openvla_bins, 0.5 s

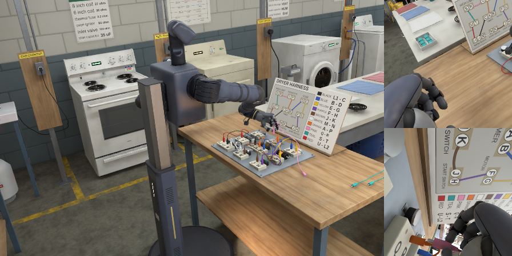R 474 17 1911, 32 72 -61, 95 -22 24, 1, tips 17 35 107, 19 56 108, 7 45 62, -10 44 56, -22 42 50. L -14 -257 2189, 19 98 5, -94 20 -27, 14, tips 17 -27 106, 17 -67 108, 7 -44 74, -10 -40 67, -21 -39 59. Base. Camera 865, -8 -92 -38

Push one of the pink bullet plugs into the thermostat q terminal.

129 135 131 126 128 127 0 127 122 132 126 133 132 128 128 128 128 128 127 128 128 128 128 128 128 128 128 128 37 128 128 128 128 128 128 128 128 128 128 128 128 128 128 128 128 128 128
